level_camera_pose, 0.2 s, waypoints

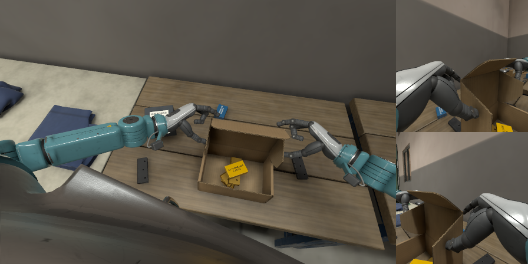R 250 492 293, -78 59 21, -10 -45 89, 51, tips 15 2 124, 15 92 125, 7 44 74. L 35 493 335, 80 59 -11, -43 45 -78, 51, tips 15 -1 124, 15 -92 126, 6 -44 74. Base. Head 23 57. Camera 710, 0 84 54, 100 0 0
R563623323422559521490455589051t500500500i500500500m500500500 L509623334580559489457545422051t500500500i500500500m500500500 B500500500 E500500

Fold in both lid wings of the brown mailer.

R559624322417555509479455586050t502501500m500500499 L511624332580555476447545428051t501499500i500499500
